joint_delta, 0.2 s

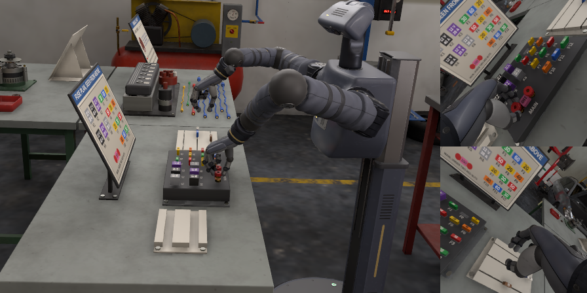R joints 96 78 -86 126 -113 74 -125, 480 -319 983, 0 0 -100, 100 -7 0, 23, tips 14 28 124, 24 66 125, 6 65 125, -10 40 66, -22 39 60. L joints 115 30 -128 126 51 -48 88, 458 56 885, -1 1 -100, -90 45 1, 16, tips 15 -32 124, 24 -62 125, 6 -64 125, -10 -42 56, -22 -42 51. Torso joints 630. Base. Camera 658 1615 1554, -12 -93 -35, -99 11 5

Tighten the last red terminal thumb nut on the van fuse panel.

R499501499499499498499499t500500500i500500500m500500500r500500500l500500499 L552504419458580720243485t501483494i499507498m500505498r500500500l501501501 B500500500
